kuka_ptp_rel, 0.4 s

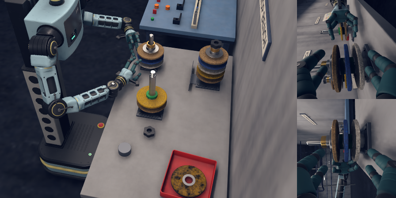R joints 5 25 -49 100 -61 21 -100, 399 91 80, 36 93 -5, -2 -4 -100, 79, tips 19 -48 131, 19 47 131, -19 47 131, -19 -47 131. L joints -29 23 21 100 118 -77 -104, 358 250 80, 47 -88 -6, 4 9 -100, 80, tips 18 48 132, 19 -48 132, -19 -47 131, -19 47 131. Torso joints 694. Base. Camera 702 -1256 1291, -12 68 -73, 98 19 2

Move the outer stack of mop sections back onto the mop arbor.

R: PTP_REL {A1 1.77, A2 -2.51, A3 -1.14, A4 -2.64, A5 -0.83, A6 -0.12, A7 0.00}
L: PTP_REL {A1 2.40, A2 0.43, A3 1.09, A4 -3.84, A5 0.92, A6 0.71, A7 2.32}
L: GRIP(79.6)
